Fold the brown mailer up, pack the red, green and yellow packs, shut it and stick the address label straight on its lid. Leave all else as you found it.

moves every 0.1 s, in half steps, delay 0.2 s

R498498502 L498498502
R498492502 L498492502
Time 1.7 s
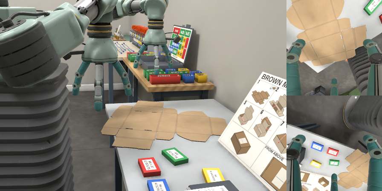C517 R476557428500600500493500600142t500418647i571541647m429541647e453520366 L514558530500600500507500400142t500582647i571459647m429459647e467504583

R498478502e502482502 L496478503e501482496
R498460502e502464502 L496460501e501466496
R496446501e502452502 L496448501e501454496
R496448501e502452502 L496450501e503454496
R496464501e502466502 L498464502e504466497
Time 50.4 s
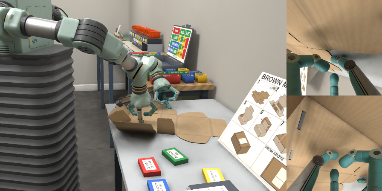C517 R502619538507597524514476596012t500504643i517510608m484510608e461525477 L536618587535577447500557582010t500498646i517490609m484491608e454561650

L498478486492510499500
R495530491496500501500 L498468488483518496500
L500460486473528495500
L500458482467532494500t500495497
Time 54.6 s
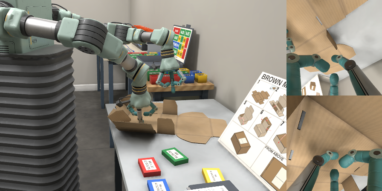C517 R502619538507597524514475596012t500504643i517510608m484510608e461524477 L538591567519597487518510598010t500501647i517490609m484491609e476535624

Lt500567501i543475534m457475534
Lt500559493i546474517m454474518
hold
Lt500516494i514492498m485492498
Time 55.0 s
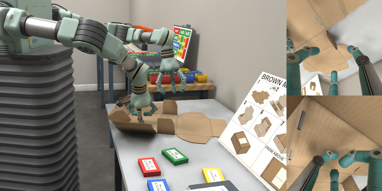C517 R502619538507597524514475596012t500504643i517510608m484510608e461524477 L538591567519597487518510598115t500566652i557467649m444467648e476535624

Li505497499
hold
L498504498t500491500i492504500m507504500
L496510499t500486500i489506500m510506500
L494518497m510505500
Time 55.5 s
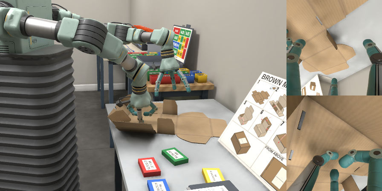C517 R502619538507597524514475596012t500504643i517510608m484510608e461524477 L538591567519597487518510598142t500582646i571459647m429459647e476535624

L494522497502500502500t500492499i491505499m509505499
L492524497t500495500i491506500m509505500
L491524495502498502500t500495500i490506500m510506500
L492524497502498502500t500495500i490506500m510506500
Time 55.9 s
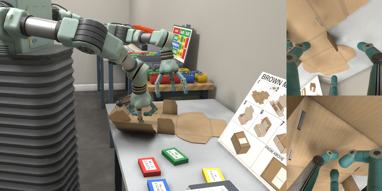C517 R502619538507597524514475596012t500504643i517510608m484510608e461524477 L537594567518597487518510598117t500567646i558467647m442467647e476537624

L493524495504500501500t500493500i490506500m510506500
L494524497t500493500i490506500m510506500
L491524495502500502500t500492500i490506500m510506500
L492524497502500502500t500492500i490506500m510506500
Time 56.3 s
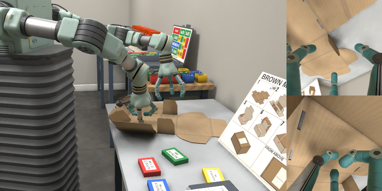C517 R502619538507597524514475596012t500504643i517510608m484510608e461524477 L536598567518598489517508598094t500560647i546474647m454474647e476539623

L492524497502500502500t500491500i489506500m510506500
L494522497502500502500t500491500i489506500m511506500
L496520497t500489500i489506500m511506500
L498518498t500488500i489506500m511506500
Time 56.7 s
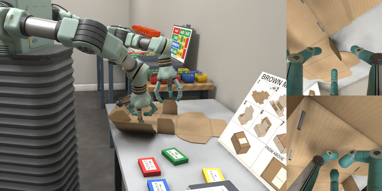C517 R502619538507597524514475596012t500504643i517510608m484510608e461524477 L534602567517598490517507598069t500549647i534481647m465480647e475541622

L500516498t500488500i495503500m505503500
L500516500t500488500i495503500m505503500
L500514498t500488500
L500514500t500497499i493504498m507504498
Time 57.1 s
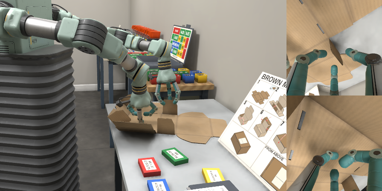C517 R502619538507597524514475596012t500504643i517510608m484510608e461524477 L534605566516598490517507598044t500535647i524486647m476486647e475542622

L500514498t500490496i484509493m517510493
L500516500t500497499i497502499m503502499
L500516498t500490497i492504496m508505496
L500516498t500501502i509495503m491495503
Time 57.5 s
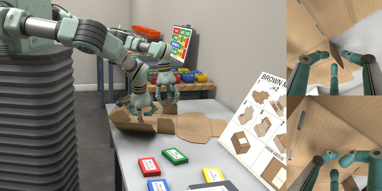C517 R502619538507597524514475596012t500504643i517510608m484510608e461524477 L534607566516598490517507598021t500525645i514492644m486492644e474543621

L500514498t500502502
L500514498
L500516500i504498502
L500516498
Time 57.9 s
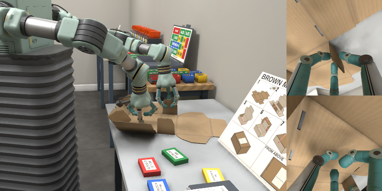C517 R502619538507597524514475596012t500504643i517510608m484510608e461524477 L534610566516598490517507598030t500524646i520489646m480489646e474545621

L500516498
L500512498
hold
hold
